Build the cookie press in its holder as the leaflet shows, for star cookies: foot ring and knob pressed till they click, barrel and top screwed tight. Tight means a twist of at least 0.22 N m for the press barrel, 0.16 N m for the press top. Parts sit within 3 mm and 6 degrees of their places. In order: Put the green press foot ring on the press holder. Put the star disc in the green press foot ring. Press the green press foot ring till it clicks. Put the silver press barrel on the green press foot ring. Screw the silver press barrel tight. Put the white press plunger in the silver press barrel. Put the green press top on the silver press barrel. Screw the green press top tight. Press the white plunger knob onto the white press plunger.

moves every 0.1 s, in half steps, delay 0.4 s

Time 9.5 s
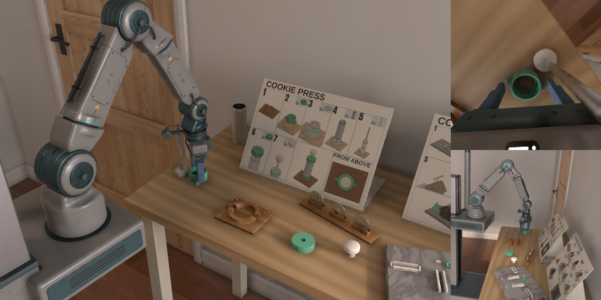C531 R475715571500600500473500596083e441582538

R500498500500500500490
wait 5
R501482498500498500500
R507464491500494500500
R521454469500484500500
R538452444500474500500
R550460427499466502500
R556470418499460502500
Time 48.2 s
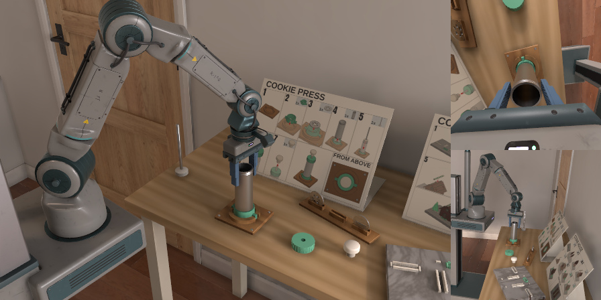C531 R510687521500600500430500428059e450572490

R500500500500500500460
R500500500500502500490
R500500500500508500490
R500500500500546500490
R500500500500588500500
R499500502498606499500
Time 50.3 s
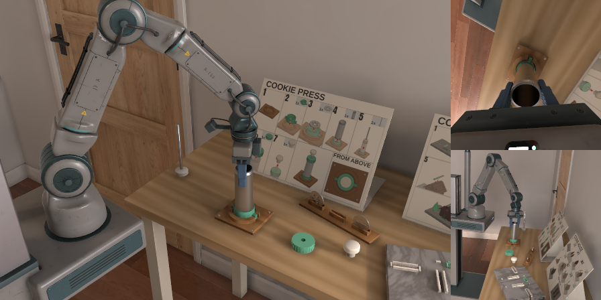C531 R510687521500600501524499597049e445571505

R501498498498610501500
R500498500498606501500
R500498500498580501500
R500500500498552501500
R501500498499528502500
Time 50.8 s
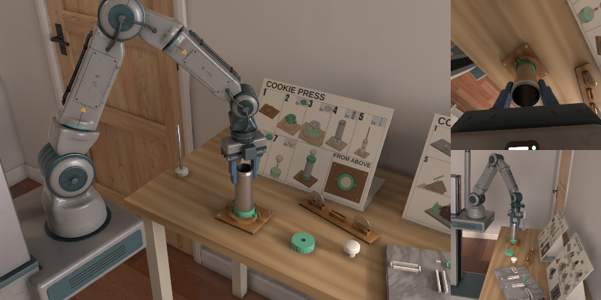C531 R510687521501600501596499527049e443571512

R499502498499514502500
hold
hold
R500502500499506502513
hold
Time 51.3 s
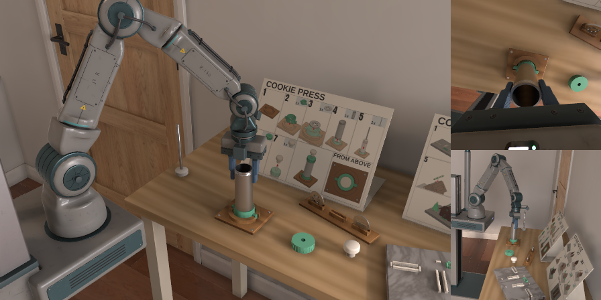C531 R510687521501600500595499468049e442572517

hold
hold
R498498499
hold
hold
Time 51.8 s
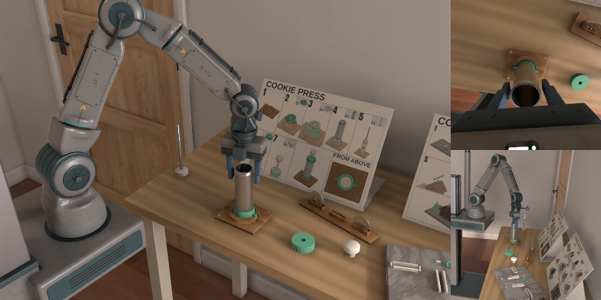C531 R510688521500600500594500465062e443573517

hold
R500482500500500500497
R500460500500498500500
R496434505500488500500
R487422515500476500500
R466432538500460500500
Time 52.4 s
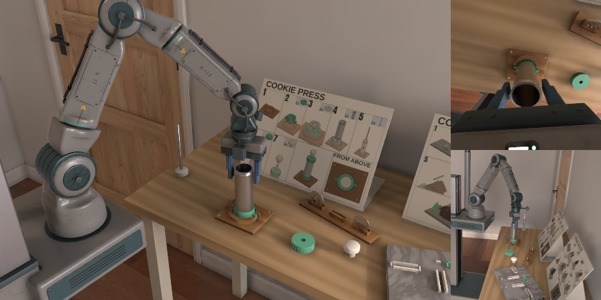C531 R510687521500600500593500464062e443573517

R450452559500448500500
R444468567500440500500
R444478565500438500500
R447484562500438500500
R448486560499440502500
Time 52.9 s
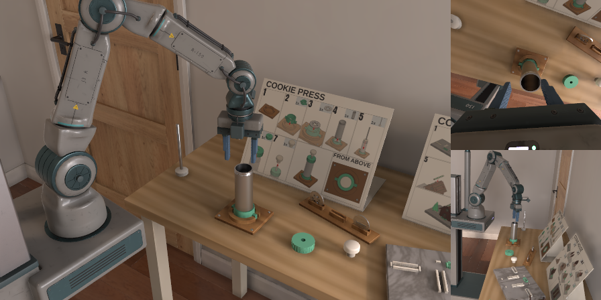C531 R507671525500600500598500481059e432567512

R450488561499440502500
R450490559500438500500
R450492559502438501500
R450490559501440502500
R450492561499440502500
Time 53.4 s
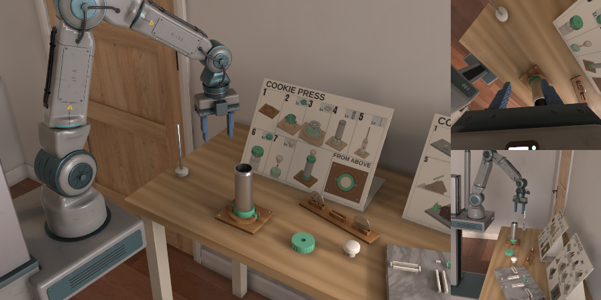C531 R492665542500600500593500538059e423564508

R447494562500440500500
R442498567500440500500
R441500569502440501500
R444510565501446502500
R453520557499456502500
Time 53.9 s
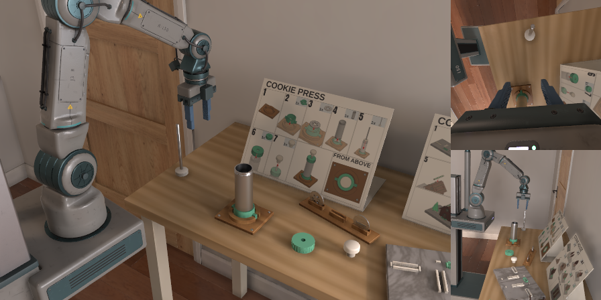C531 R479663557500600500561500579059e418563508

R471526536500472500500
R487524515500486500500
R498514501
hold
R500500500502500501500
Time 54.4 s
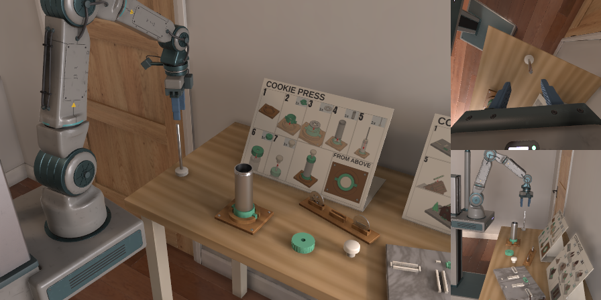C531 R463664576500600500508500600059e417564513

hold
R501498498500500500500
R500502500500500500481
R501518502
R503536503
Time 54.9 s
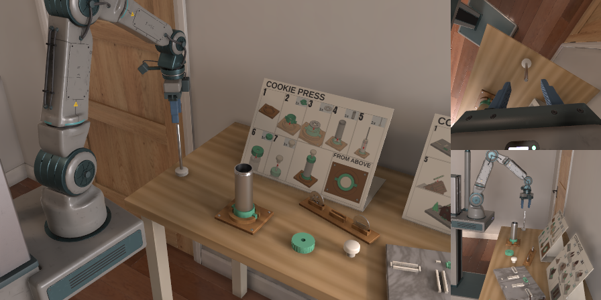C531 R461668578500600500502500600059e418564515

R503550503
R500554500
R500542500
R500528500
R500514500
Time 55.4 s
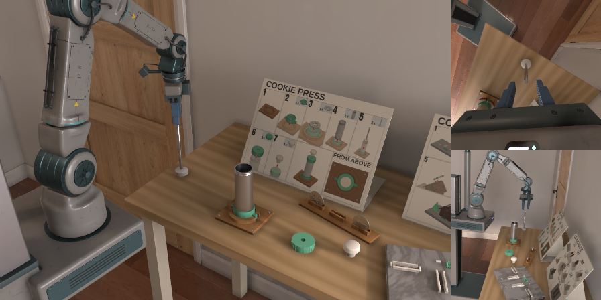C531 R461672578500600500501500600040e419565517

hold
hold
hold
R500500500500500500460
hold
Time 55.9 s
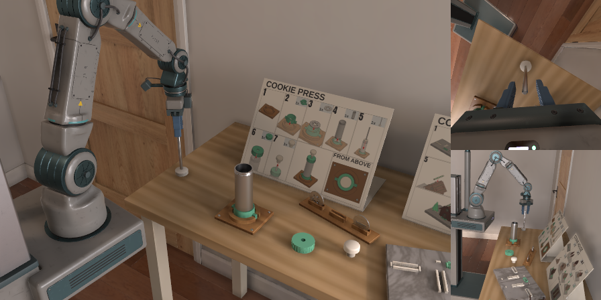C531 R461682578500600500501500600040e422567522

hold
hold
hold
hold
R500480500500498500500
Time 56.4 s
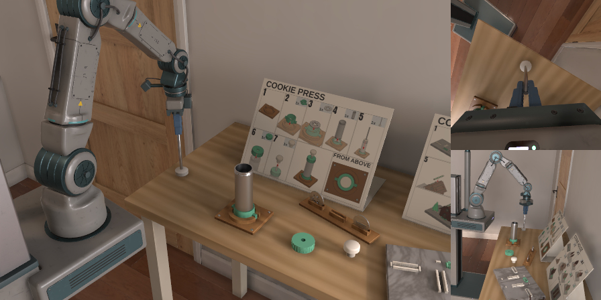C531 R461682578500600500501500600009e422567522

R503460497500496500500
R513438485500488500500
R525426470500482500500
R538424453500476500500
R548428441500470500500
R555436437500468500500
R558442433500466500500
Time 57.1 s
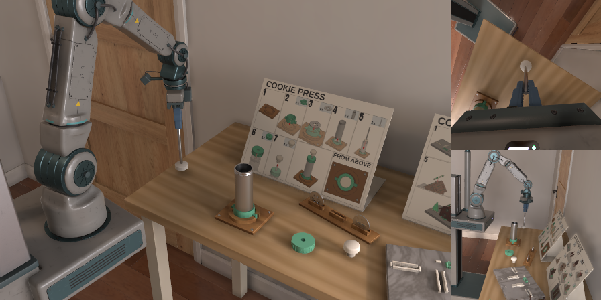C531 R462674577500600500497500600009e420566518

R559446429498464499500
R562448428498464499500
R562452428499462502500
R562454428500462500500
R562456426500464500500
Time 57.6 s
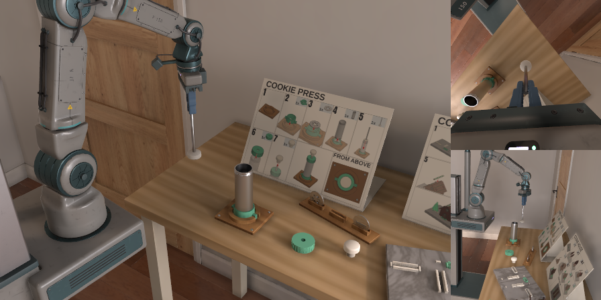C531 R474657564500600500473500596009e417562505

R562458426500466500500
R564462427500468500500
R562466426500470500500
R557476431500474500500
R550490441500480500500
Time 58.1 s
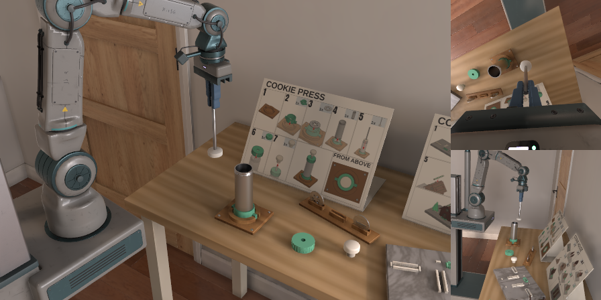C531 R493642542500600500439500579009e418562500

R533508464498488499500
R515518483498494499500
R503512497
hold
R500500500
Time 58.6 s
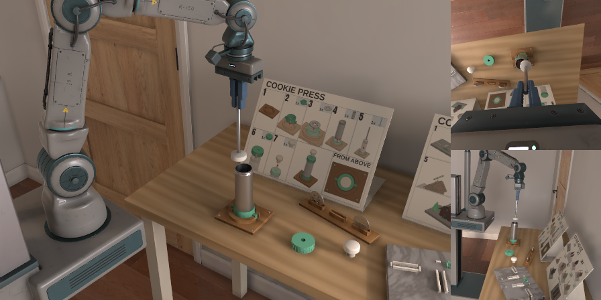C531 R507634524500600500422499562009e425563500

hold
hold
R499506502
R499512504
R499514504
R499512502
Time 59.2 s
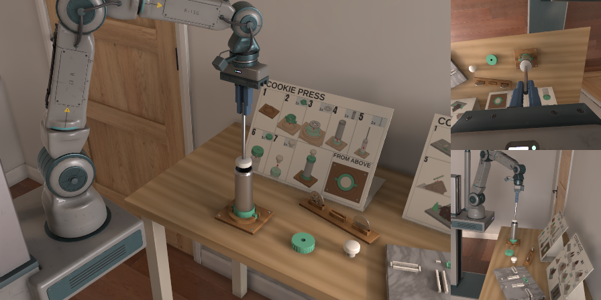C531 R511637521500600499419500559009e426563501

R500514500
R500516500
R500510500
hold
hold
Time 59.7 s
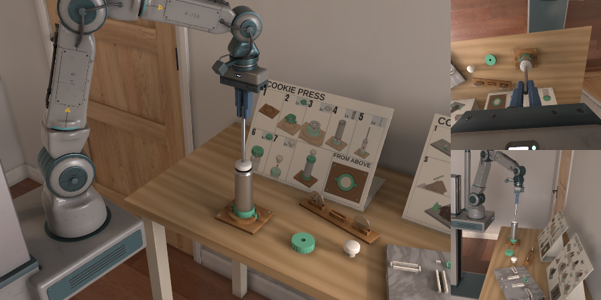C531 R510640522500600499419500559009e427564501

R500518500
R500536500
R500552500
R498562499
R500566500
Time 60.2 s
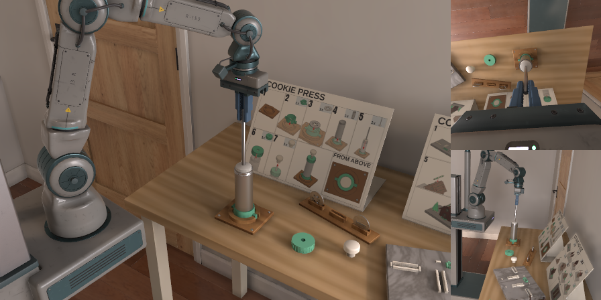C531 R511642522500600500419500559009e427564501

R500566500
R500566500
R498564499
R500554500
R500542500
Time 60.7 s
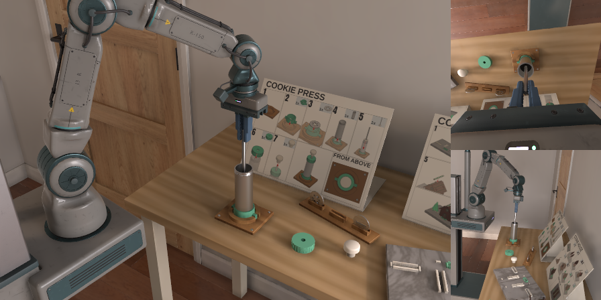C531 R511657522500600499419500559009e431565504

R498530499
R498520499
R500508500
R500502500502500501500
hold
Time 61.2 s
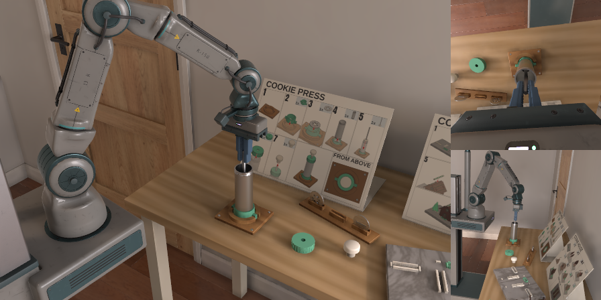C531 R511673521500600499419500559009e437568507

hold
hold
hold
R500500500500500500523
hold
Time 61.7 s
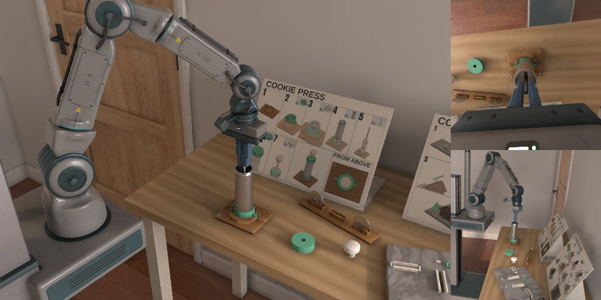C531 R511675521500600500419500559009e438568507

hold
hold
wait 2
R500480500500500500540
R501456498500498500540
R508432492500494500540
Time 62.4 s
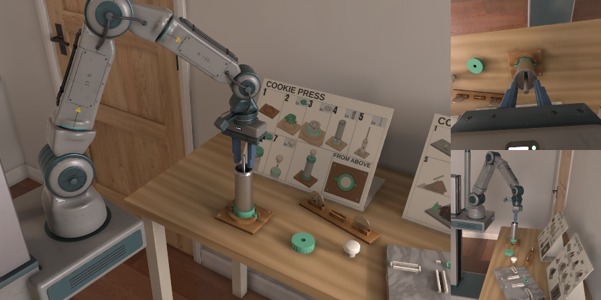C531 R511675521500600500419500559032e438568507

R524424482500492500514
R549446458500488500500
R572478437500482500500
R582510432499478502500
R579532433500478500500
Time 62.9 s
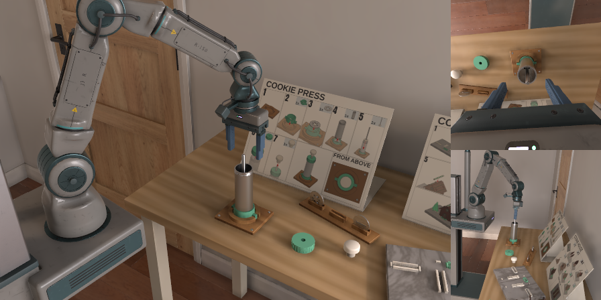C531 R512664520500600500417500556082e435567505

R572552437500476500500
R566566442500476500500
R560578448500476500500
R554586455501476498500
R541594464501478498500
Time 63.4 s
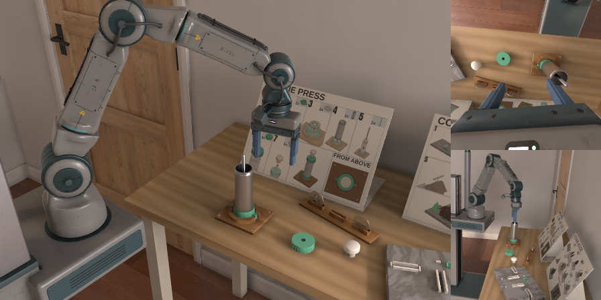C531 R531664504500600500409500541082e447572503

R532600474501480498500
R521596485501482498500
R510584493501486498500
R504560495501492498500
R501538498500496500500
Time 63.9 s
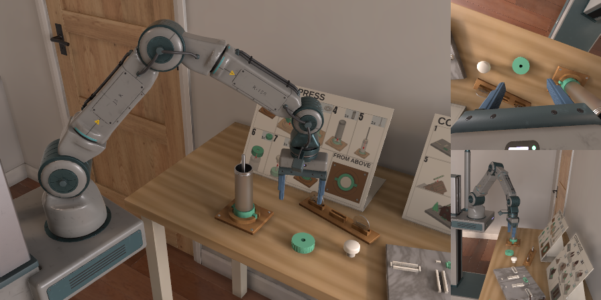C531 R545687492499600500402499519082e467585499

R499518502
hold
hold
hold
R499516498
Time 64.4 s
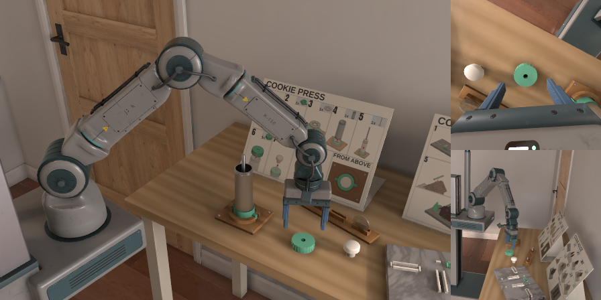C531 R548704490499600500401499510082e476594497

R499536496
R499550496
R501552498
R500542500
R500530500
R500514500
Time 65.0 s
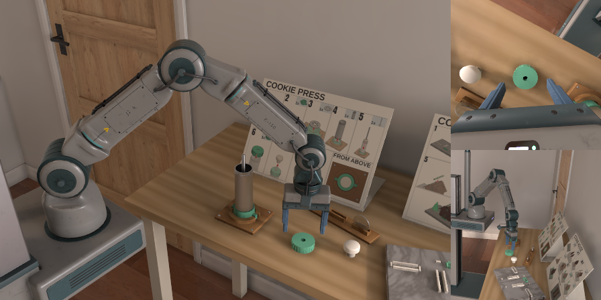C531 R548708490500600500401500510082e478596497

hold
hold
R499500502500500500460
R500500500500500500460
R500500500500500500460
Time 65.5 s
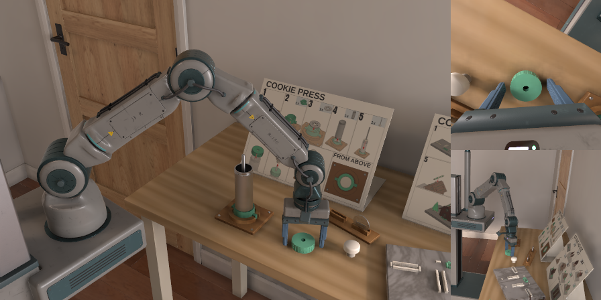C531 R548718489500600500401500510082e482601496

R500500500500500500490
R500500500500500500490
R500498500500500500490
hold
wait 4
R498480499500498500500
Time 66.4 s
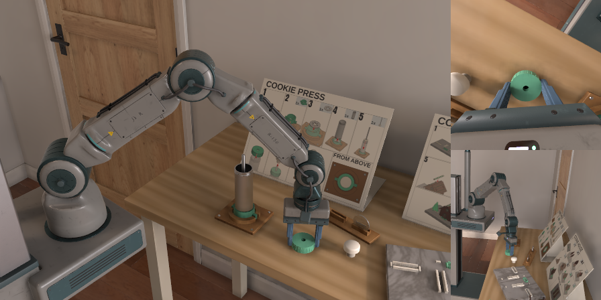C531 R548718489500600500401500510058e482601496

R498456501500496500500
R495426505500490500500
R489406509500486500500e457448507
R481396515500482500500e448442508
R473394523500478500500
R464398531500474500500
R456402538499474502500
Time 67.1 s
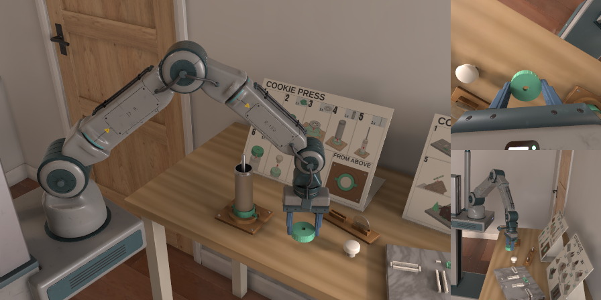C531 R547706490500600500400500505058e478596496

R451408542499474502500
R445414547500472500500
R437422553500472500500
R432432558499474502500
R426448564501476502500
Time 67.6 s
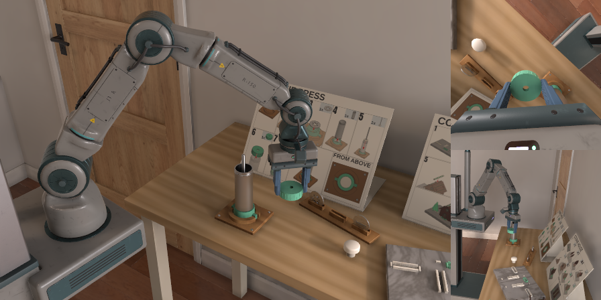C531 R538678498500600500401500483058e461580497

R425466566501478502500
R434498556499482502500
R451530542500486500500
R475540522500492500500
R492532508
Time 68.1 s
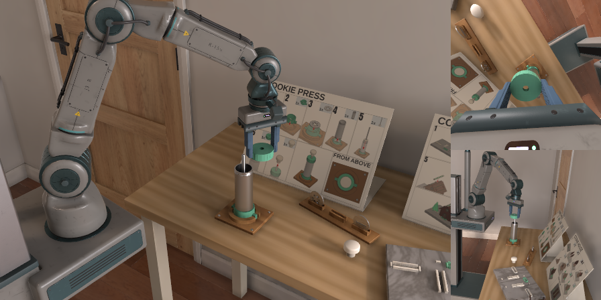C531 R519660513500600500409500459058e441568498

R498518501
R500506500
hold
hold
R500504500
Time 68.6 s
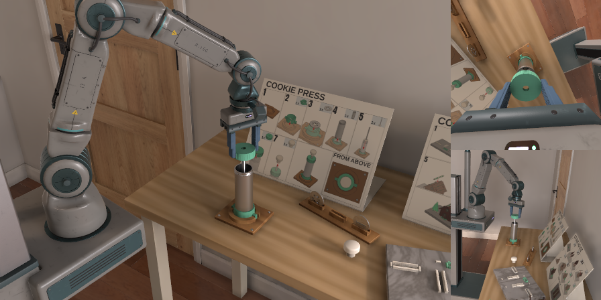C531 R510667521500600500412500452058e435566500

R500508500
R498510499
R500510500
R500514500
R500514500
R500508500
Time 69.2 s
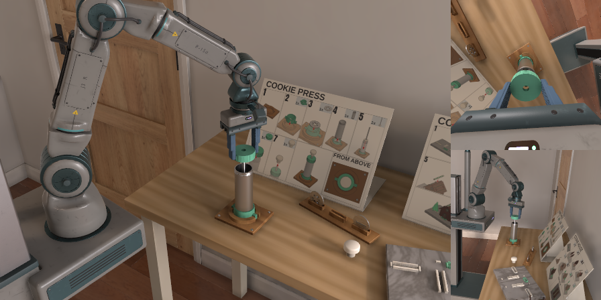C531 R510668521500600500412500452058e436566500

R500502500
hold
hold
R500512500
R500522500
